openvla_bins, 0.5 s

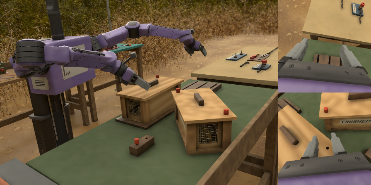R 31 -32 1164, 81 49 32, 19 29 -94, 38. L 390 -259 1672, 55 38 75, 77 14 -63, 92. Base. Camera 528, -8 -95 -31

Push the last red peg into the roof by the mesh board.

106 172 47 132 165 143 103 128 128 128 128 128 128 249 128 128 128
